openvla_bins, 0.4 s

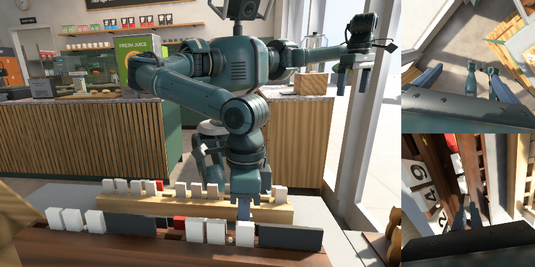R 83 167 414, 5 95 30, 16 -30 94, 11. L 522 -148 740, 5 95 30, -91 17 -39, 110. Base. Camera 414, -5 -95 -30

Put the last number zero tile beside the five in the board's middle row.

128 141 132 128 128 128 0 128 128 128 128 128 128 255 128 128 128
